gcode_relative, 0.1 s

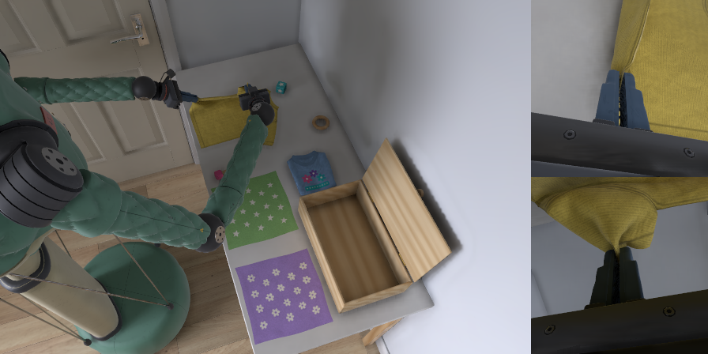R 832 140 874, 33 89 -33, -94 35 0, 3. L 645 251 843, 77 -27 -57, -33 -94 0, 4. Base. Camera 181 -830 2155, 31 41 -86, 79 -61 -1

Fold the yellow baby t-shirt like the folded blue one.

T1 G91 G1 X-0.1 Y-0.4 Z0.2 A0.0 B0.0 C0.0 S0.0
T2 G91 G1 X0.0 Y0.0 Z0.0 A0.1 B0.0 C-0.3 S5.8
